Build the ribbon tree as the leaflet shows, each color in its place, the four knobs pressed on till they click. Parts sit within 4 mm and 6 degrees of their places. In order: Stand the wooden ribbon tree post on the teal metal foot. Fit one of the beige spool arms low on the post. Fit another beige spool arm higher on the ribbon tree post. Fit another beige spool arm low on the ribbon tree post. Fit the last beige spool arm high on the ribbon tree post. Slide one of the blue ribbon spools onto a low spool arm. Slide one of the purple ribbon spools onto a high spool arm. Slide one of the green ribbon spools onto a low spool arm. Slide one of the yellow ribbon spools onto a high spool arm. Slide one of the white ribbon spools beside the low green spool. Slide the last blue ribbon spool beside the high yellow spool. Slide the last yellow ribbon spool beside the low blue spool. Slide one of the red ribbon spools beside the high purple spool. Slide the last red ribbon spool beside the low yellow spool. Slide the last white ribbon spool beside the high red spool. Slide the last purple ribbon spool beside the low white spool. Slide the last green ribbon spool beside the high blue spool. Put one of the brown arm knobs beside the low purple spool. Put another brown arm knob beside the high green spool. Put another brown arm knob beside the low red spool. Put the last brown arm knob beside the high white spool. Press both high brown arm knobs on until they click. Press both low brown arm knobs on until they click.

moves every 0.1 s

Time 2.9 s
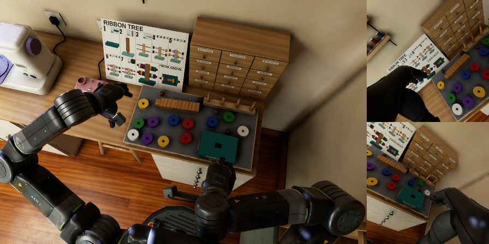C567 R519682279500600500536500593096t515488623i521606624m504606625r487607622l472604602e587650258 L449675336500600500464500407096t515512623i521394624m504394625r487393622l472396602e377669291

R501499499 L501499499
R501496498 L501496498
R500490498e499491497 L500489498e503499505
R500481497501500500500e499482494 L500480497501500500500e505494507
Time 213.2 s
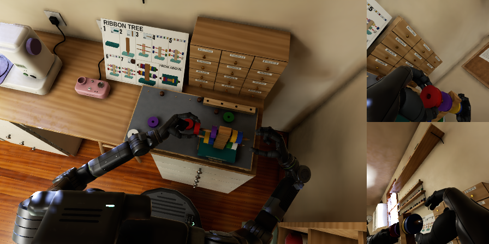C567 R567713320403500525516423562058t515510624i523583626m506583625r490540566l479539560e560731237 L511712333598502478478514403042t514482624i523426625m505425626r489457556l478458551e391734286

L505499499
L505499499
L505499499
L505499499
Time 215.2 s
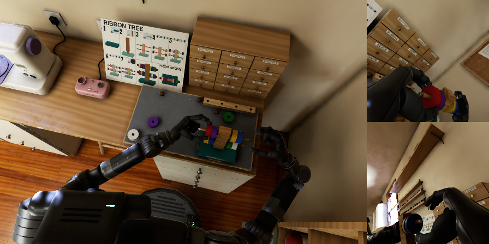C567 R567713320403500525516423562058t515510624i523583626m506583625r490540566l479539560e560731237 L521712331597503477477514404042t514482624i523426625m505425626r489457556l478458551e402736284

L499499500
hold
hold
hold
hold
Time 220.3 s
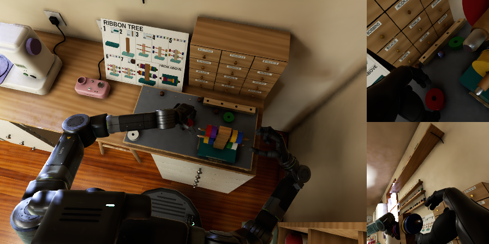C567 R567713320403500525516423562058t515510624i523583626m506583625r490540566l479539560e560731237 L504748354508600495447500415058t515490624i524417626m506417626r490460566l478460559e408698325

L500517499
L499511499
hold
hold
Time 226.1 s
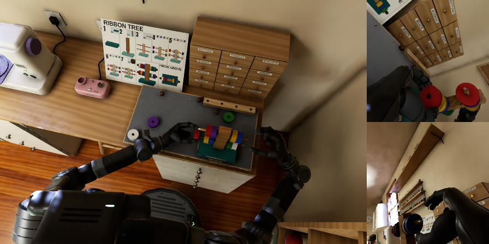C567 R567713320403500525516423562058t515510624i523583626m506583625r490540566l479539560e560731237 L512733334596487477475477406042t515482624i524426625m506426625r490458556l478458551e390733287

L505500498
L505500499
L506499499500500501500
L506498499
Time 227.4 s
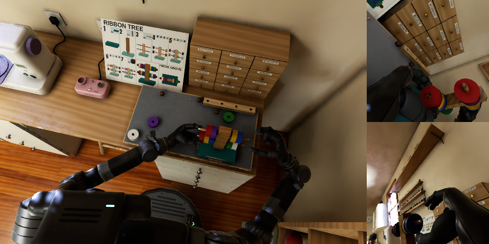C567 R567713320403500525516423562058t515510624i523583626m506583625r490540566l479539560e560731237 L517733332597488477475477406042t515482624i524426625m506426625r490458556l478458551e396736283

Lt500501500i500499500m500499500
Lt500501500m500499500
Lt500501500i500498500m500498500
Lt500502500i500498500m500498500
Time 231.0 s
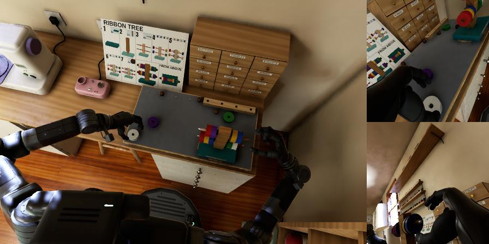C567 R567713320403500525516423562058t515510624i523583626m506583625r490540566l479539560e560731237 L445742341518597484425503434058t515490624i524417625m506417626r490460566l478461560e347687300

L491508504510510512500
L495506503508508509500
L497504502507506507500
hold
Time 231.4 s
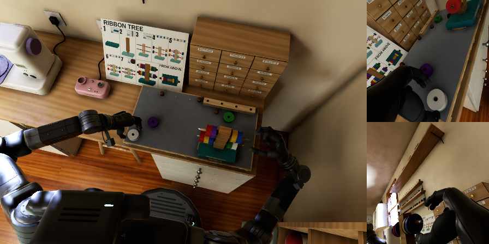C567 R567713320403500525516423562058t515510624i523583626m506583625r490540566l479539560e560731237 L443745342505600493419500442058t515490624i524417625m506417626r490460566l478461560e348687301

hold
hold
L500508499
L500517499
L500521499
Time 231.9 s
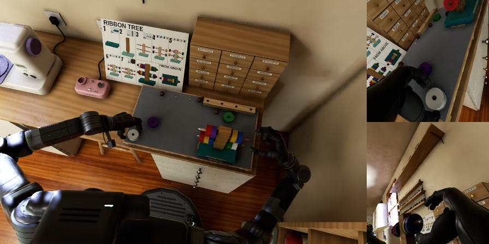C567 R567713320403500525516423562058t515510624i523583626m506583625r490540566l479539560e560731237 L443748342504600494419500442058t515490624i524417625m506417626r490460566l478461560e349688301

L500518500
L500511500
hold
hold
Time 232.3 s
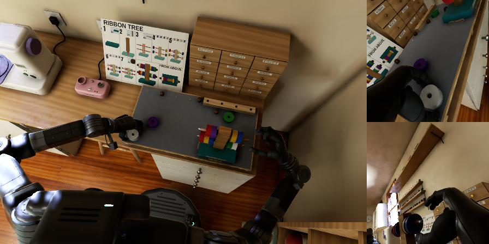C567 R567713320403500525516423562058t515510624i523583626m506583625r490540566l479539560e560731237 L443753342505600494419500442058t515490624i524417625m506417626r490460566l478461560e350690301

hold
Lt500497500i500503500m500503500
Lt500495500i500505500m500505500
Lt500495500i500505500m500505500
Lt500496500i500505500m500506500
Lt500496500i500505500m500506500
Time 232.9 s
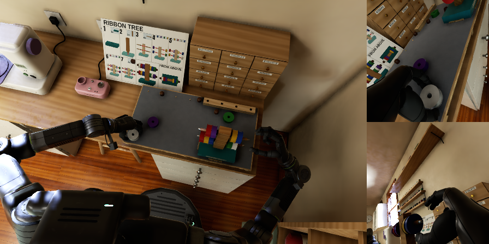C567 R567713320403500525516423562058t515510624i523583626m506583625r490540566l479539560e560731237 L443753342505600494419500442048t515485624i524422625m506422626r490460566l478461560e350690301

Lt500496500i500505500m500506500
Lt500501500i500505500m501503500
Lt501490498i499504499m500505498r500500499l500500499
Lt501478496i499508498m500509497r500500497l501500497
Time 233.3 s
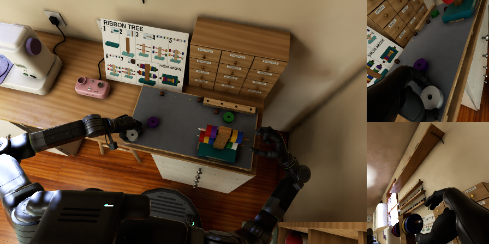C567 R567713320403500525516423562058t515510624i523583626m506583625r490540566l479539560e560731237 L443753342505600494419500442043t515484624i524426625m506426625r490460565l478461559e350690301

Lt502469492i498512497m499513495
L500498500t502471493r500500497
L500489500t502471492i499515497m500515495r500500497l501500498
L500477500500500499500t502471493l500500498
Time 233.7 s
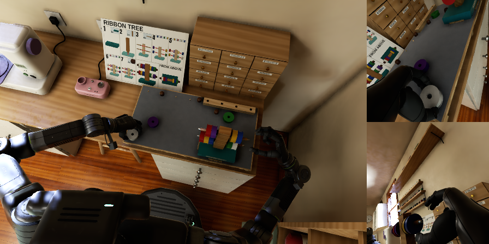C567 R567713320403500525516423562058t515510624i523583626m506583625r490540566l479539560e560731237 L443750342505600494419500442041t515482624i524425625m506427625r490460561l479461556e350690301

L501469501498499494500r500500497l500500498e492485499
L503466501497498489500i498515497r500500497l500500498e490484496
L507465503495496484500
L512464504494496481500t503471492r500499498l500499498
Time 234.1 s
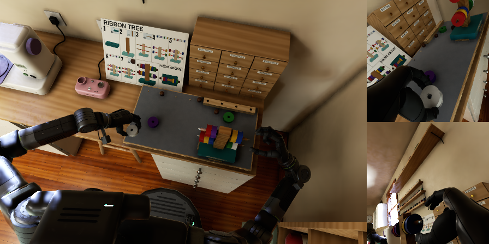C567 R567713320403500525516423562058t515510624i523583626m506583625r490540566l479539560e560731237 L445738342520597490421510439041t515483624i524426625m506427625r491460559l479461554e346685300

L517465505494496479500
L520467504494496478500
L522470503493496478500r499499499l500499498
L524473503493497479500
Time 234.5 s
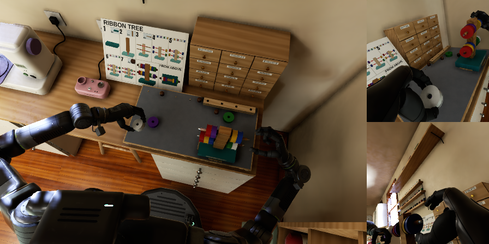C567 R567713320403500525516423562058t515510624i523583626m506583625r490540566l479539560e560731237 L454725344547587483430525434041t515482624i524426625m506427625r490459557l478459552e345684299

L526475503493497479500
L528478501493497479500r500499499
L529482500492497479500
L530484499492497479500
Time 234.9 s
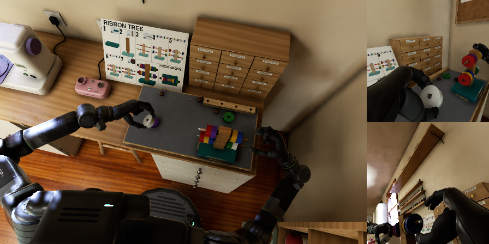C567 R567713320403500525516423562058t515510624i523583626m506583625r490540566l479539560e560731237 L466716344569569478441536428041t515482624i524426625m506427625r490458556l478459551e349690300

L531486498492497479500
L532488497492497479500
L533492495492498480500
L534495493491498480500
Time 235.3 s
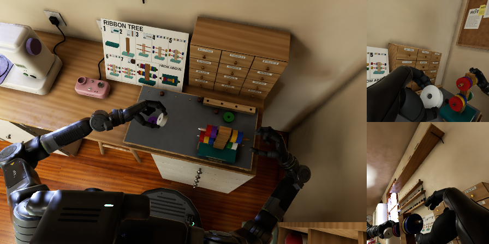C567 R567713320403500525516423562058t515510624i523583626m506583625r490540566l479539560e560731237 L479711342585545474454542422041t515482624i524426625m506427625r490458556l478459551e357702300

L536498492491498480500
L537500491490498480500
L537503490490498480500e551555471
L537505488489498480500e556552464
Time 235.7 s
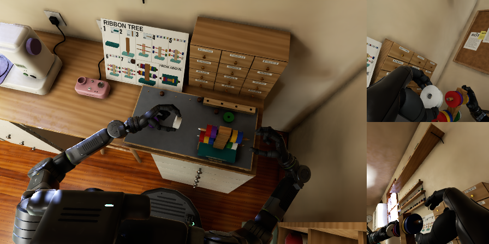C567 R567713320403500525516423562058t515510624i523583626m506583625r490540566l479539560e560731237 L494711339594518472467542416041t515482624i524426625m506427625r490458556l478459551e373723292

L534507488489498482500e558546459
L532507488490498484500e558538458
L525506491492498487500e548526464
L518504494494498490500
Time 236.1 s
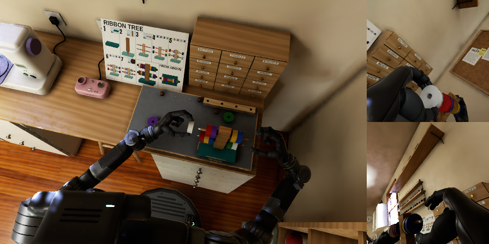C567 R567713320403500525516423562058t515510624i523583626m506583625r490540566l479539560e560731237 L505713335596495473477537410041t515482624i524426625m506427625r490458556l478459551e394737278

L508502497496499494500
L502500499t504471493m499514496r500499499l500499500
hold
hold
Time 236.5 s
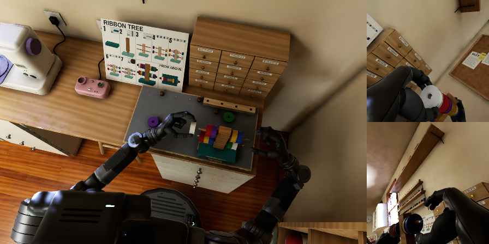C567 R567713320403500525516423562058t515510624i523583626m506583625r490540566l479539560e560731237 L507713334596491474479535409041t516483624i524426625m505427625r490457556l478458551e399739273

hold
L501499500
L503500500
L505500500500501501500
L505500500
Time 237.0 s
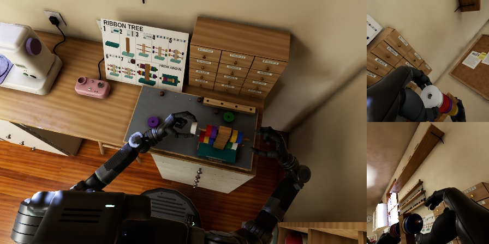C567 R567713320403500525516423562058t515510624i523583626m506583625r490540566l479539560e560731237 L508713334596491474478535409041t516483624i524426625m505427625r490457555l478458551e400739274

L505499500
L505500500t502471492
L505499499
L505499499
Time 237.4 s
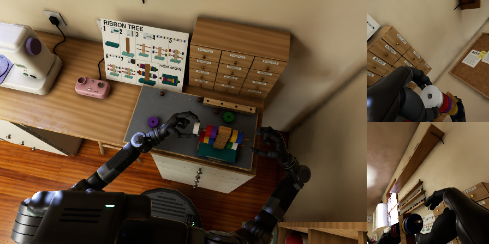C567 R567713320403500525516423562058t515510624i523583626m506583625r490540566l479539560e560731237 L510713334596492473477535409041t516483624i524426625m505427625r490457555l478458551e401739275

L505499499
L505499499
L505499499
L506499499t501471492
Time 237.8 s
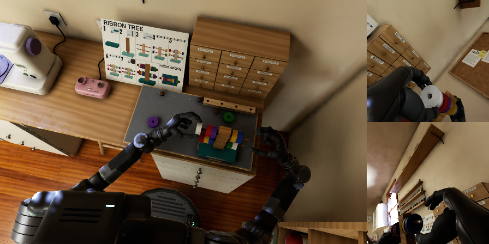C567 R567713320403500525516423562058t515510624i523583626m506583625r490540566l479539560e560731237 L513713334596492473478535409041t516482624i524425625m505427625r490457555l478458551e403739275

L506499499500500501500
L505499499
L504499499
L504500499
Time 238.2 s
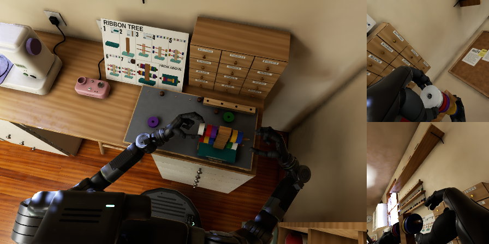C567 R567713320403500525516423562058t515510624i523583626m506583625r490540566l479539560e560731237 L515713333596493473477535409041t515482624i524425625m505427625r490457555l478458551e404739276

L505500499
L504499499
L503499499
hold
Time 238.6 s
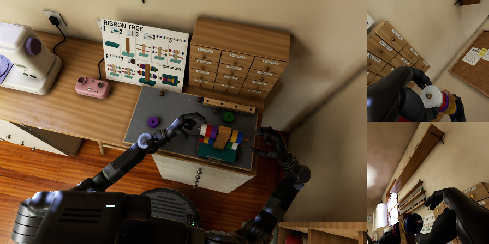C567 R567713320403500525516423562058t515510624i523583626m506583625r490540566l479539560e560731237 L517713333596493473477535409041t515482624i524425625m505427625r490457555l478458551e406739276

hold
hold
L499499500500501500500t501485497i499508499m500507498
Lt501500500i500501500m500501500
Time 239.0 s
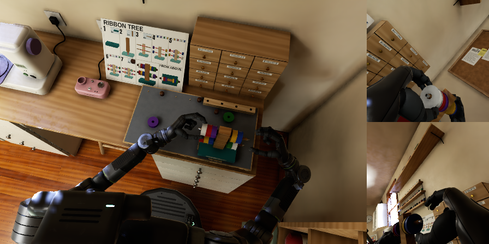C567 R567713320403500525516423562058t515510624i523583626m506583625r490540566l479539560e560731237 L517713333596493473477535409042t515483624i524425625m505426625r490457555l478458551e406739276

Lt500501500i500499500m500499500
Lt500501500i500498500m500498500
Lt500501500i500497500m500498500
Lt500502500i500497500m500497500
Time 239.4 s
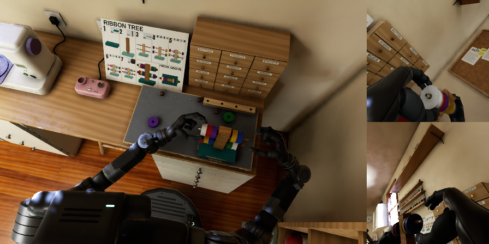C567 R567713320403500525516423562058t515510624i523583626m506583625r490540566l479539560e560731237 L517713333596493472476535409047t515485624i524423625m505424626r490457555l478458551e406739277

Lt500507500i500492500m500492500r500501504l500502503
Lt500505500i500495500l500501503
Lt500503500m501495500r500502507l501503504
Lr500501504l501501505
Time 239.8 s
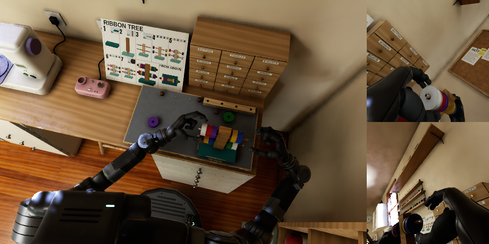C567 R567713320403500525516423562058t515510624i523583626m506583625r490540566l479539560e560731237 L517713333596493472476535409059t515490624i524417625m506417626r490459561l478460554e406739277

R498492500 L492499502r500500502l500500503
R495479500 L479499505r500500502l500500503
R488465501500498498500e505497493 L464499508501500502500
R477456504500495495500e509494497 L454499509501500504500t500499500r500500502e456491508
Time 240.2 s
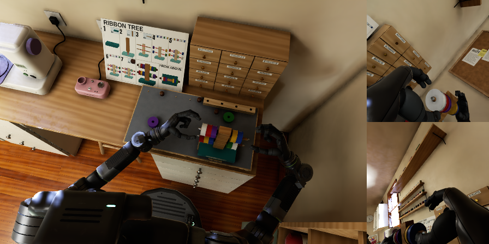C567 R564704320403501524514423562058t515510624i523583626m506583625r490540566l479539560e561731236 L508713335596495472476535410058t515490624i524417625m506417626r490459564l478461558e400739277

R467455507501492490500e513492505 L446497510502501508500r500500502l501500501e441482516
R459460511502490486500e514490514 L442496510503502512500l501500501e429469524
R455468514503489483500e514488520 L439495511504501516500e422456527
R451475516504490481500e512488523 L438494511504500518500r500501501e424446523
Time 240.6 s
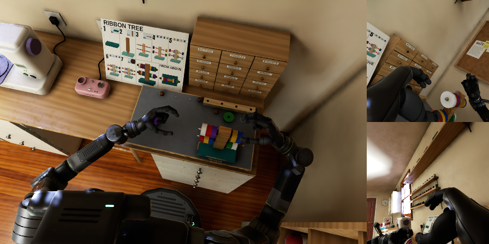C567 R549691324403519511491421561058t515510624i523583626m506583625r490540566l479539560e566727240 L486712338595512472469534411058t515490624i524417625m506417626r490459565l479461559e374728285

R449482517504493480500e509488524 L438495510504499519500
R447487517505495479500e507489524 L439495510504499520500
R447492518504497479500 L440496511504498520500
R447496518504499479500 L442496513504496520500
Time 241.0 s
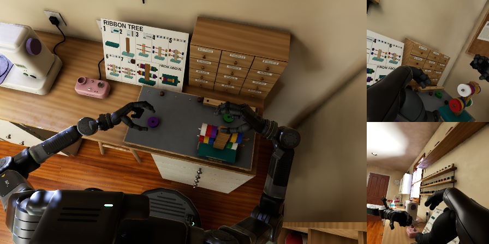C567 R529687330411545506465424555058t515510624i523583626m506583625r490540566l479539560e569723249 L463712343589538475463530412058t515490624i524417625m506417626r490460566l479461559e350704289

R446500519504501479500 L445498514503495521500
R447504519504502479500 L449498514503494521500
R448509519503503478500 L453499515503493521500
R449512519503504478500 L456499515503493521500
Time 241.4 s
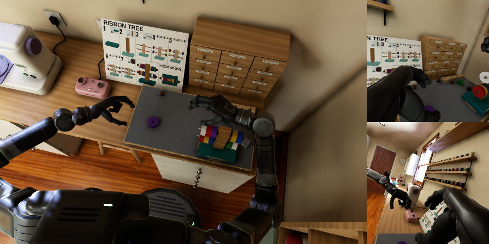C567 R509691338428568510446435553058t515510624i523583626m506583625r490540566l479539560e570718259 L443713349577562485464523410058t515490624i524417625m506417626r490460566l479461559e337682286

R450515518503505479500 L460500515502492520500
R451518518502506479500 L463500515502491520500
R453521518501507479500 L466501515501491520500
R454524518501507479500 L469502516501490520500
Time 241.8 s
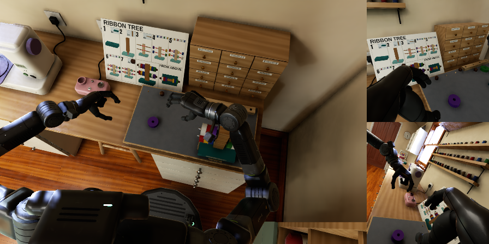C567 R491699345450585515433451556058t515510624i523583626m506583625r490540566l479539560e567714270 L428714355559580494469516406058t515490624i524417625m506417626r490460566l479461559e334673283

R457528517501507479500 L472503516500490519500
R458532516500508479500 L475503516500489519500
R460536515500508479500 L478502516500489520500
R462540515499508480500 L480503516500489520500
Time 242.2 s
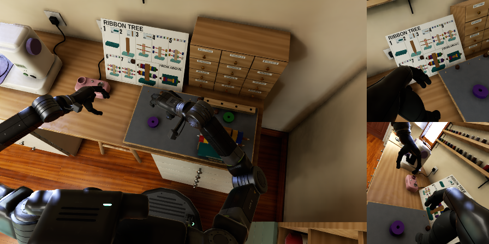C567 R476712352477595519428470563058t515510624i523583626m506583625r490540566l479539560e557713282 L417716362538593501479509403058t515490624i524417625m506417626r490460566l479461559e334672285

R466546514499509480500 L482503515499488519500
R470550512498509480500 L485504514498488518500
R475553509498509481500 L487503513497489518500
R481553507498508483500 L490504511497490518500
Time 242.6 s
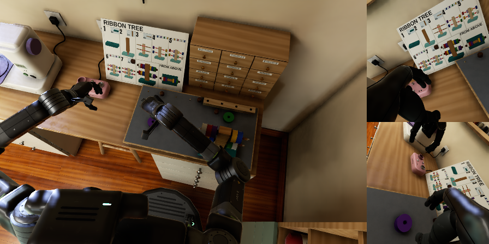C567 R466731356503599517430490571058t515510624i523583626m506583625r490540566l479539560e543714289 L410718368515599502493503400058t515490624i524417625m506417626r490460566l479461559e339676292

R488549504498506487500 L492503508497491515500e514505521
R493539502499504490500 L495502505498493512500
R498524500499502494500 L497500502499495508500
R499511498
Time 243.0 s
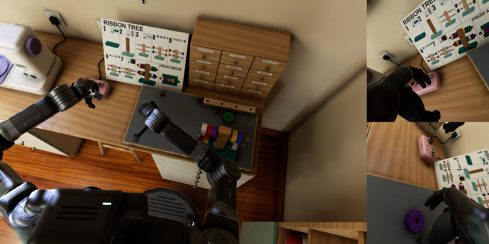C567 R464745357516598514433500575058t515510624i523583626m506583625r490540566l479539560e535716289 L407719370500600500502500400058t515490624i524417625m506417626r490460566l479461559e343678298

hold
hold
R501499499
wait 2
R502499499
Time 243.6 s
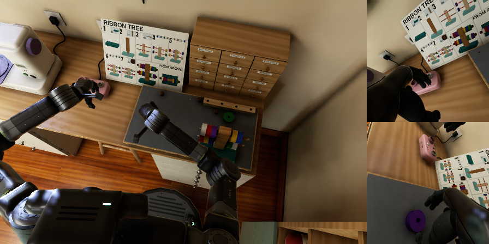C567 R464745357516598514433501575058t515510624i523583626m506583625r490540566l479539560e535716289 L407719370500600500502500400058t515490624i524417625m506417626r490460566l479461559e343678299

R503499499 L502498498
hold
hold
hold
R501508499
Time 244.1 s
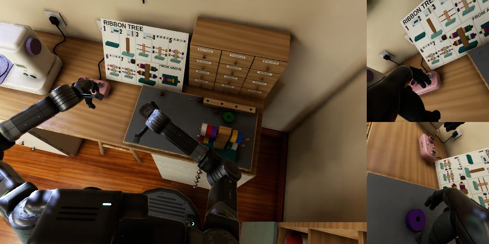C567 R465745357516598514433501575058t515510624i523583626m506583625r490540566l479539560e536716289 L407719370500600500502500400058t515490624i524417625m506417626r490460566l479461559e344678299

R501516499
R501521499
R500517499
R500511498
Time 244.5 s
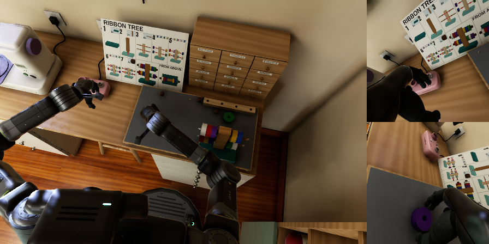C567 R465752357516598514433501575058t515510624i523583626m506583625r490540566l479539560e535719287 L407719370500600500502500400058t515490624i524417625m506417626r490460566l479461559e344678299

hold
hold
R501499499
Rt500503500i501498500m500497500
Rt500505500i500495500m500495500
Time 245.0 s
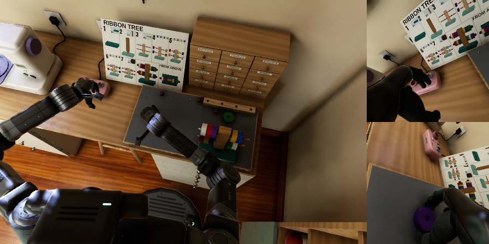C567 R465753357516598514433500575056t515511624i524583626m506582625r490540566l479539560e535719287 L407719370500600500502500400058t515490624i524417625m506417626r490460566l479461559e344678299

Rt500505500m500495500
Rt500505500i500495500m500495500
Rt500504500i500495500m500495500
Rt500504500i500495500m500495500
Rt500499500i500495500m501500500
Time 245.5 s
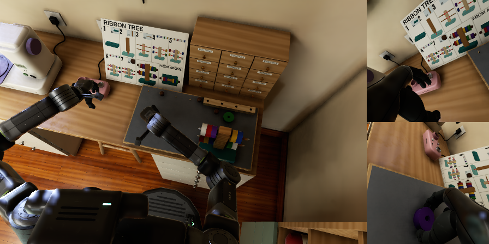C567 R464753357516598514433500575046t515516625i524577626m506576626r490540566l479539560e535719287 L407719370500600500502500400058t515490624i524417625m506417626r490460566l479461559e344678299

Ri500494500m500501500
Rt500507499i500497499m500497499
Rt501519497i499493499m499491498r500501498l501501498
Rt502530493i499488497m499486496r500500497
